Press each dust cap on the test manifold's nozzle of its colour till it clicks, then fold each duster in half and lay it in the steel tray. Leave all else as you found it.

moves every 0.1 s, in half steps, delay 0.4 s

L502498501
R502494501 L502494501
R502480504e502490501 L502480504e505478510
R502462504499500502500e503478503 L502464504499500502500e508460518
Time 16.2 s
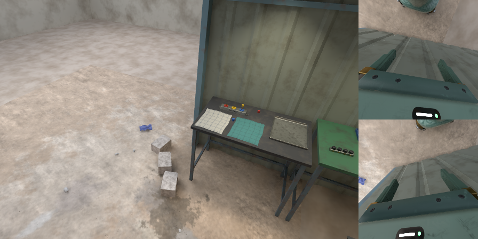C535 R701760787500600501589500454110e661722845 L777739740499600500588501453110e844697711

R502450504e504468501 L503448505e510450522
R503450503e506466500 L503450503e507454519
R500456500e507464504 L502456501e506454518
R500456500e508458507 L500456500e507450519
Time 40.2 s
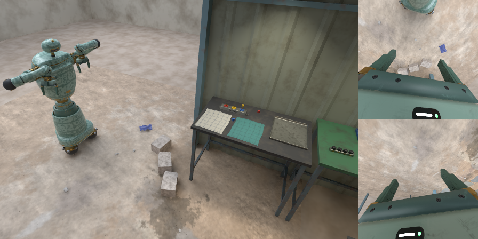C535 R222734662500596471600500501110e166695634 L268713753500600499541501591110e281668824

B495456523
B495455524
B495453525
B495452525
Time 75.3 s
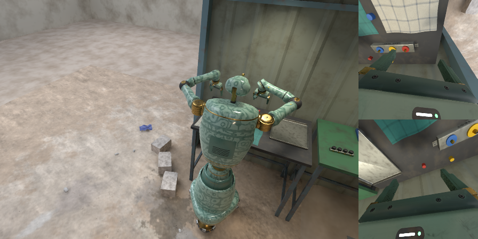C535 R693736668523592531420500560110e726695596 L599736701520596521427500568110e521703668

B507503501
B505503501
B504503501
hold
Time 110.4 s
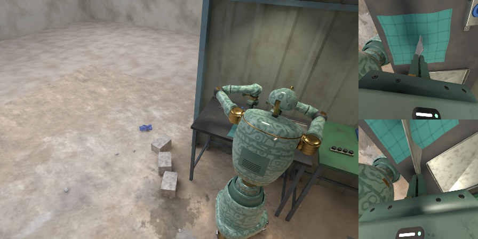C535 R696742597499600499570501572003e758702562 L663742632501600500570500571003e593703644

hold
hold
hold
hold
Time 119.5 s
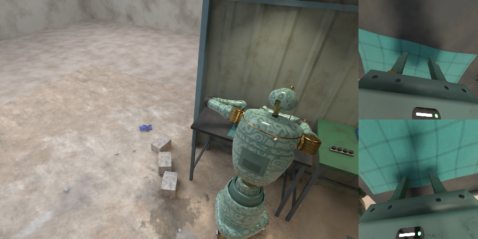C535 R685786617500600500546500589055e740728569 L644787640500600499546500589055e572722633

L498512499500500500503
hold
hold
hold
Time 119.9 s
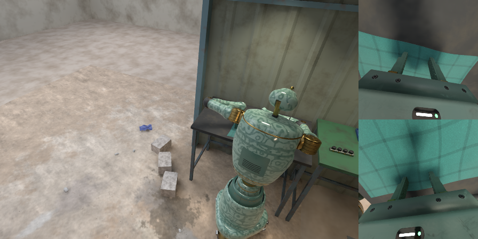C535 R685788617500600500546500589054e739730569 L644789640500600500546500589055e572722633

hold
R500512500500500500490 L498510499500500500490
R500514500500500500490 L498510499500500500490
R502514501500500500490 L500510500500500500490
R502516501500500500490 L500512500498500499490
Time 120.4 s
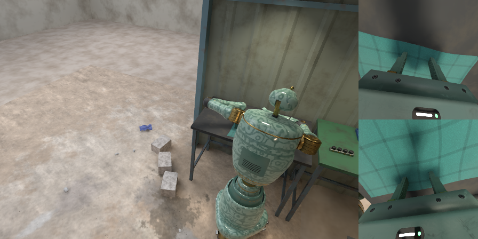C535 R685788617500600499546501589054e739730569 L644789640500600501546499589056e573723634

R502514501500500500490 L499510502498500499490
R502514501500500500490 L499510502500500500490
R502512501500500500490 L499508502500500500490
R502510501500500500490 L499506502500500500490
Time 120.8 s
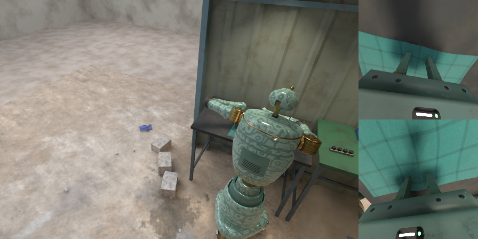C535 R685788616499600499546501589039e739730569 L644789640500600500546500589039e573723633

R502510501498500499490 L499506502500500500490
R502508501498500499490 L499504502500500500490
R502508501500500500493 L499504502500500500493
R501508498500500500493 L499504502500500500494
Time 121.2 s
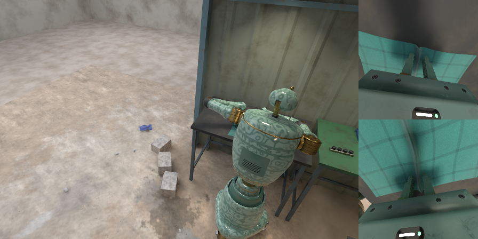C535 R685788616499600499546501589022e739730569 L644789640500600500546499589022e572723633

R501508498
hold
R501506498 L500502500
R501494498 L500490500
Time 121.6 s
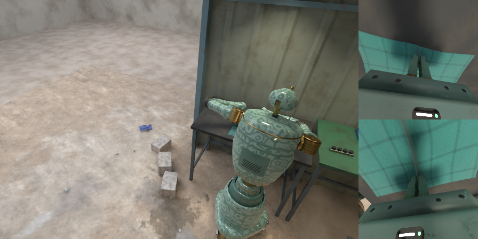C535 R685788617500600499547501588004e739729569 L644789640500600501546499589005e572723633

R501476498 L499474502500500500495
R500444500500500500495 L499444502
R500416500 L498418499
R501402498 L498404499
R500400497e506442505 L498402499
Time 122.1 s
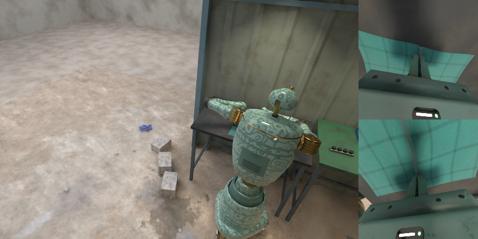C535 R685787617500600499547501588003e740728570 L644787640500600500546500589002e572722633

R501400498e502442504 L499400502
R500400497 L499400502
R501402498 L497402500
R500408497 L497410500
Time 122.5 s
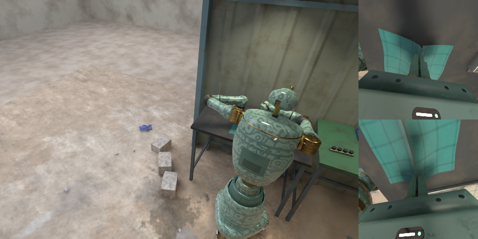C535 R685768617500600499547501588002e741717571 L644768640501600501546499589002e571715634

R501430498500500500500 L499430502
R501456498 L500456500
R501480498 L500478500
hold
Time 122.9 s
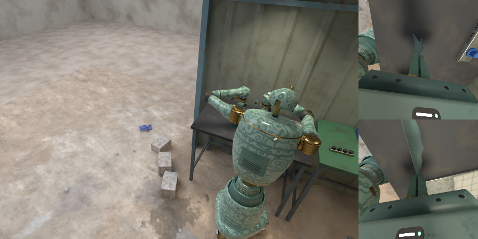C535 R685748617500600499546501589002e741703571 L644748640501600500546499589002e572709635

hold
hold
hold
hold
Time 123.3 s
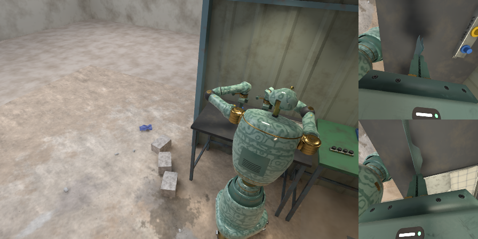C535 R685742616500600499546501589002e740699571 L644742640501600500546500589002e574707636

hold
hold
hold
hold
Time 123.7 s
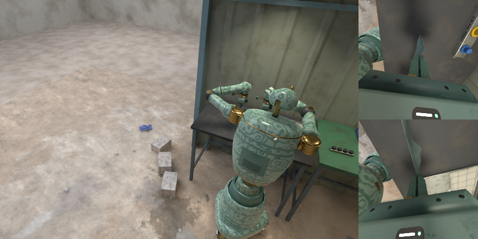C535 R685742616500600499546501589002e740699571 L644742640501600500546500589002e574707636

hold
R517502499501500498500 L514500499503500500500
R537502500 L533500499
R569502499505498497500 L564500500506498500500
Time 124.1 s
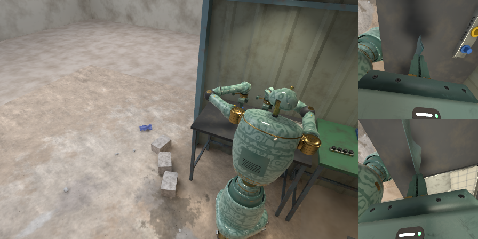C535 R685742616500600499546501589002e740699571 L644742640501600500546500589002e574707636

R594502499507498495500e567506468 L589500498508498497500
R609502496508498494500 L603500497510498495500
R613502498508498494500 L609500496510498495500
R613500498508498494500 L608500498510496495500
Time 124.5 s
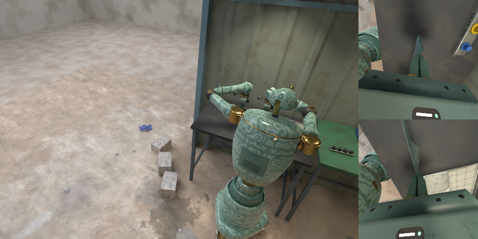C535 R692742617501600501546499589002e746698569 L650742640501600502546498589002e580707639

R615500496508498494500 L608500498512496495500
R616502497508498494500 L609500496512498495500
R616502497508498494500 L609500496510498495500
R616500497508498494500e551504444 L609500496510496495500
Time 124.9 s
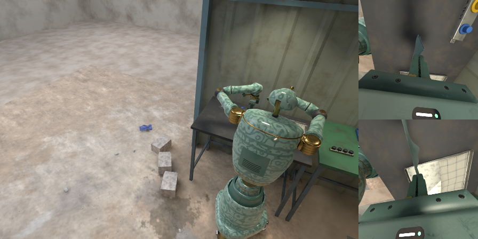C535 R714742617503600508544492589002e761699560 L672742639504600508544491589002e601706647

R613500498508498494500e546508447 L608500498511496494500
R615502496509498492500e541506446 L608500498512498495500
R616502497509498492500e537508448 L608500498512498495500
R616500497509498492500 L609500496511498494500
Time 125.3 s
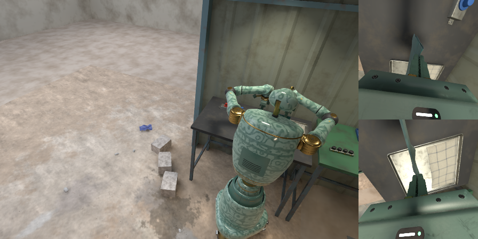C535 R737742616506599514542485589002e773699549 L695742638507599514542484589002e622705648

R615502496508498494500 L608502498511498494500
R612506496508498494500 L605506498511498494500
R605516495508498494500 L596514496511496494500
R572542491505500494500 L563540491508498497500
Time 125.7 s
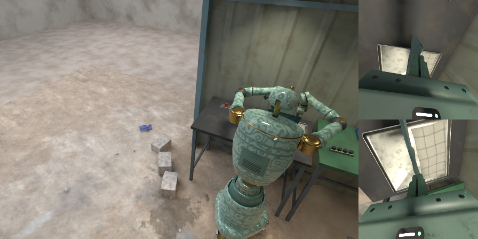C535 R760742616509597521540477589002e780701538 L717742637510597521540477589002e643706643

R531566482 L525566487
R498576469502500494500 L492578472504500498500e494554500
R481572452504500495500 L475572455504500498500e485552505
R476568439 L469566441506500500500
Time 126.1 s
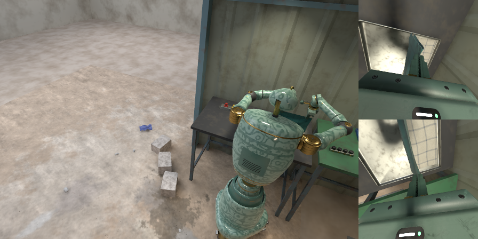C535 R779745616511596526538472588002e784704531 L736745636513596526538471588002e659708635

R474566435504502498500 L467566440506498500500
R474566438503502497500 L467568440
R473564437503500497500 L466566441503500500500
R473564437503500497500 L466566439504500501500
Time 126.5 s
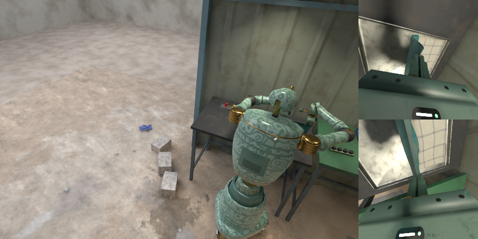C535 R776760607513595528537469588002e788712522 L734760628515595529538468587002e657718635

R473564437504500498500 L467564440506500500500
R476560442503500497500 L469560444
R478554446503500497500 L471554448503500500500
R483538456 L476538461
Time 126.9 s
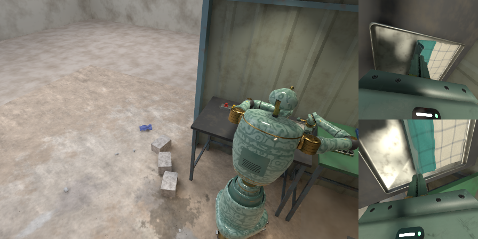C535 R770773595514594531537466587002e790719511 L728773615516594532537465586002e656725635

R489524467 L482526471
R494512482 L487512484
hold
hold
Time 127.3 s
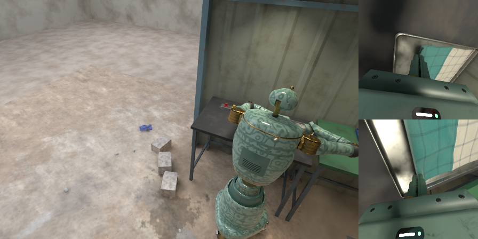C535 R765783584515593533536464586002e790724502 L723783605517593534537462585002e657730633

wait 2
R504500498500502497511 L496500502502498501511
R504496498500502497522 L496498502502498501522e498504499
R498492499500500500500 L498494499
R496488499500500500504 L500488497500500500504
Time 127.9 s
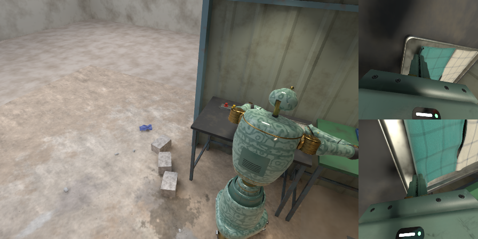C535 R764784582515593533536464586002e790725501 L722784603517593533537463585002e657731632

R497480495500500500500 L497480495
R497472492 L495472490
R495466493 L495466493
R498462496499500502505 L497460497499500502505
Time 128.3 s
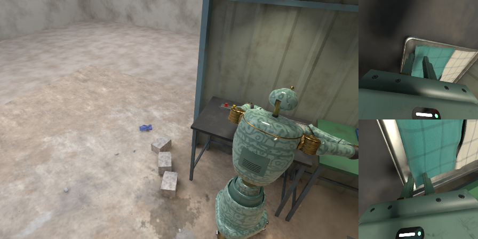C535 R765783582516593533537464586028e790724501 L721784603516593534536462585028e657731632

R508450494493500505500 L489450504493500505500
R519440487486502507510 L478440504485502508510
R528442480477502512500 L465442507475502513500
R532450475470504514509 L458452509468502515509e458478527
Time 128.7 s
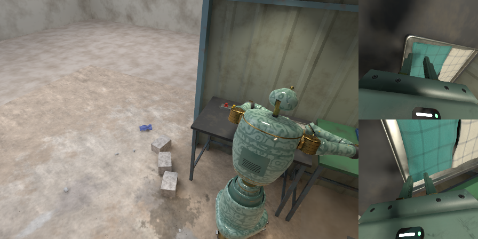C535 R764778581516593533537464586033e791721500 L721778602516593534536462585033e658725633

R535456472467504517500 L457458510467502517500e455486527
R534460473468502515504 L457462510470502516504
R525470480477502512500 L467468508475502513500
R516480487485502505500 L478478504482502508500
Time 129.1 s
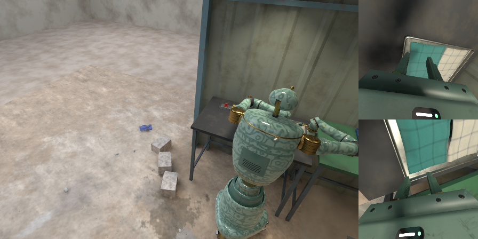C535 R769766578510597521539477589052e791713500 L716766603510597522539476589052e652717638

R507490492492502503500 L489490501
L496496499
hold
hold
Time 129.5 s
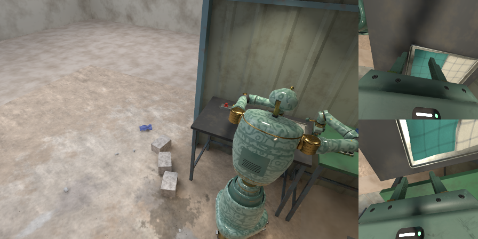C535 R775759573501600502542498591056e792708502 L708759605501600502542498591056e646714642

hold
hold
hold
hold
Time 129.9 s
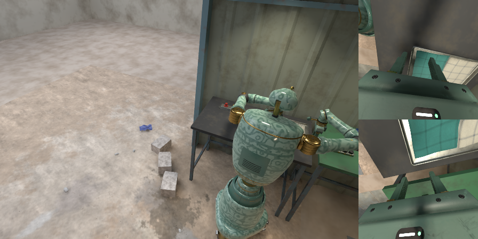C535 R775758573500600500543500590056e792708502 L707758605500600500543500590056e645714642

hold
hold
hold
hold
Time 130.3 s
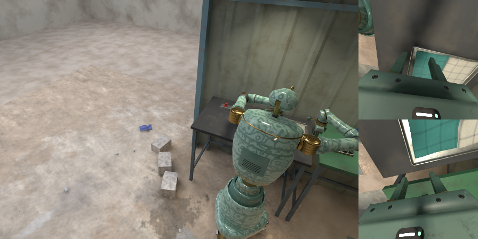C535 R775759573500600500543500590056e792708502 L707758605500600500543500590056e645714642

hold
hold
hold
hold
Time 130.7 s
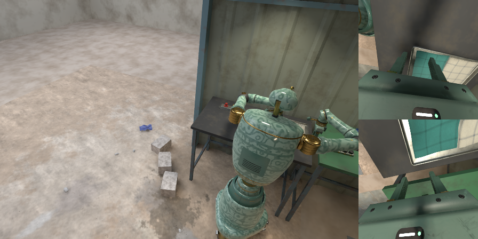C535 R775759573500600500543500590056e792708502 L707758605500600500543500590056e645714642

done
